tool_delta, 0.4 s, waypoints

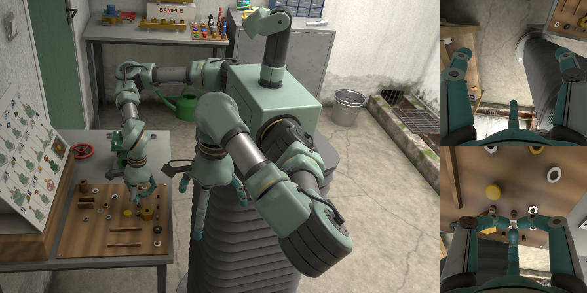R -198 927 987, 0 100 0, 15 0 99, 13, tips 0 -16 132, 12 7 132, -12 7 133. L 25 602 626, 0 100 0, -73 0 68, 142, tips 0 82 147, 71 -41 147, -71 -41 147. Base. Camera 967, 5 57 82, 100 -9 0

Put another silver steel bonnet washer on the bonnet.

R608593445500500500487t500504498i496497498m503498498 L499501500 B500500500
